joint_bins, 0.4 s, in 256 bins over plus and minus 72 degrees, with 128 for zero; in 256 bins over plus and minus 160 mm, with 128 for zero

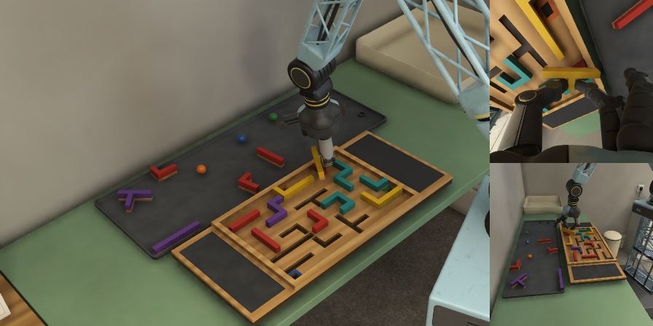R joints 14 36 -10 118 -9 25 41, 578 -264 105, -4 -17 -98, 58 -81 12, 8, tips 0 -17 176, 30 101 173, 0 15 178, -30 102 173. Torso joints 547. Base. Camera -21 1083 1231, 42 -67 -61, -88 -48 -7

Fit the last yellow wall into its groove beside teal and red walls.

108 130 115 127 147 144 179 0 128 128 128 128 128 128 128 128 128 128 128 128 128 128 128 128
